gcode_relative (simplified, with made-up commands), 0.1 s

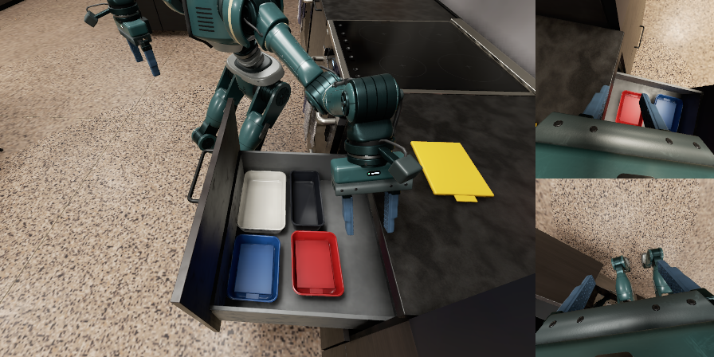R 349 51 443, 0 0 -100, 0 -100 0, 110. L 296 806 414, 21 46 -86, 73 -66 -18, 54. Camera 553 837 787, -41 -47 -78, -75 66 -1

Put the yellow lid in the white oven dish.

T2 G91 G1 X-19.7 Y10.1 Z7.7
